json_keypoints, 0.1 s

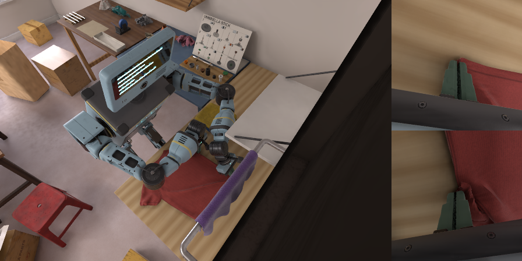R 396 105 800, 1 -1 -100, 0 -100 1, 2. L 637 91 803, 48 1 -88, 4 -100 0, 2. Base. Camera 798 -365 1854, -38 44 -81, 79 62 -4
{"right": {"points": [395.5, 106.6, 919.6, 396.3, 116.4, 799.5, 396.4, 94.3, 799.7]}, "left": {"points": [579.4, 89.3, 907.7, 637.5, 79.9, 802.6, 636.7, 102.2, 802.5]}, "base": [0.0, 0.0, 0.000]}

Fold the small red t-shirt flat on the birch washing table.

{"right": {"points": [396.0, 104.7, 917.7, 396.6, 115.5, 797.5, 396.7, 91.6, 797.8]}, "left": {"points": [579.4, 88.9, 907.6, 637.6, 80.4, 802.5, 636.8, 101.2, 802.4]}}
